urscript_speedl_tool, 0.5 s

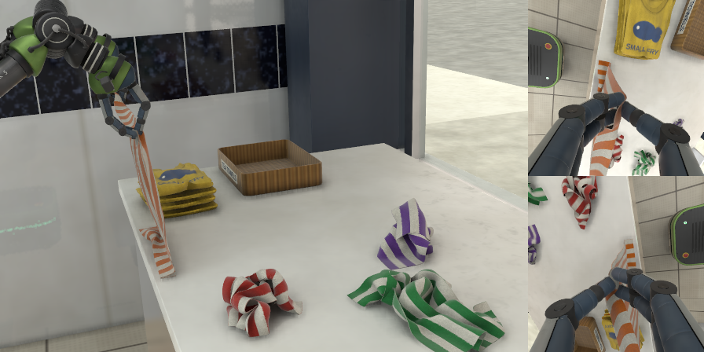R -281 311 1326, 26 96 5, -95 27 -18, 0, tips 0 -8 145, 12 3 146, -12 4 145. L -367 293 1588, 24 96 11, 87 -26 42, 0, tips 0 10 144, 12 1 145, -12 -2 146. Base. Camera 644, -2 30 95, 100 5 0

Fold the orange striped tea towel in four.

speedl(in_tool([0.008, 0.032, -0.078, 0.25, 0.05, -0.04]), a=5) # right
rq_move(255) # right
set_thumb([0.000, 0.000, 0.000]) # right
set_index([0.000, 0.000, 0.000]) # right
set_middle([0.000, 0.000, 0.000]) # right
speedl(in_tool([0.007, -0.031, -0.076, -0.25, 0.06, 0.04]), a=5) # left
rq_move(255) # left
set_thumb([0.000, 0.000, 0.000]) # left
set_index([0.000, 0.000, 0.000]) # left
set_middle([0.000, 0.000, 0.000]) # left
set_base([0.000, 0.000, 0.000])
